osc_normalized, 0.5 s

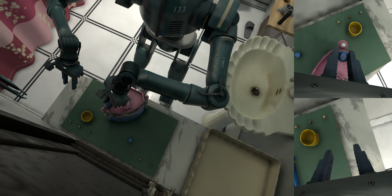R 500 -269 154, 47 -4 -88, -9 -100 0, 40. L 515 -47 217, 41 -32 -86, -61 -79 0, 18. Base. Camera 655 178 899, -33 -13 -94, -45 89 3

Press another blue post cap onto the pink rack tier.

[0.000, 0.000, 0.000, 0.000, 0.000, 0.000, 0.28, 0.117, -0.086, -0.028, 0.000, 0.000, 0.000, 0.99, 0.000, 0.000, 0.000]
